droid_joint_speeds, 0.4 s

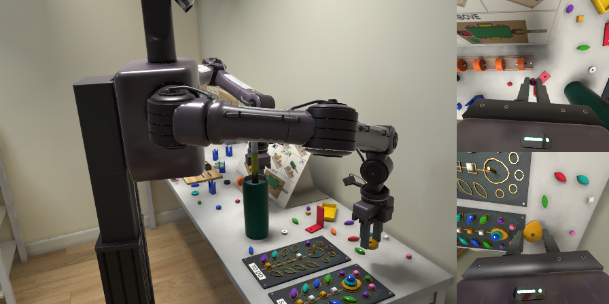R joints 87 24 -108 71 -71 4 22, 558 -148 884, 0 0 -100, 89 45 0, 40. L joints 92 65 -113 127 -72 -12 -22, 341 249 904, 0 0 -100, 14 -99 0, 13. Torso joints 780. Base. Camera 96 -957 1460, 11 94 -33, 99 -13 -5

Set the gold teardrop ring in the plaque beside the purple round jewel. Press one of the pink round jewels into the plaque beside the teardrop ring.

[0.03, 0.06, 0.03, 0.32, -0.04, -0.09, 0.95, 0.72, 0.01, -0.59, 0.15, -0.21, -0.06, 0.17, 0.33, 1.00, -0.005, 0.000, 0.000, 0.000]
